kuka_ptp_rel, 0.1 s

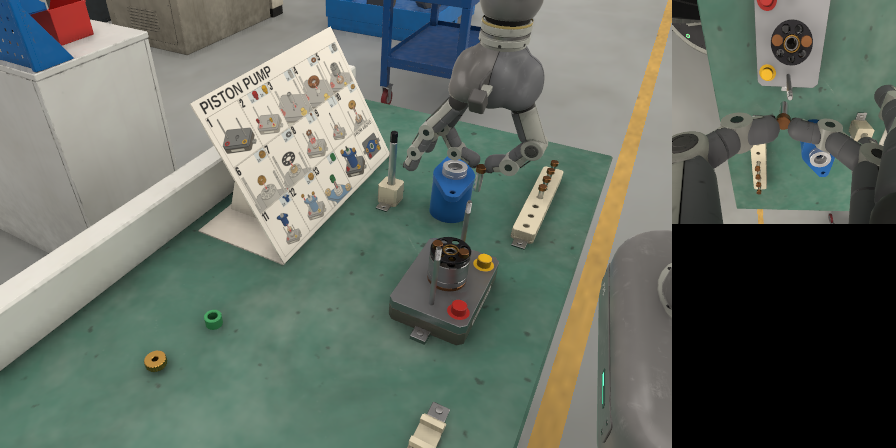R joints 87 8 45 133 -22 48 -39, 323 -257 213, 0 -1 -100, 99 -16 0, 7, tips 0 -16 158, 30 95 177, 0 14 160, -30 94 177. Torso joints 841. Base. Camera 270 418 609, 30 -73 -61, -93 -37 -1

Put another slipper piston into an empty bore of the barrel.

PTP_REL {A1 -2.60, A2 1.98, A3 -0.25, A4 1.44, A5 -2.32, A6 -2.99, A7 5.89}
GRIP(0.0)
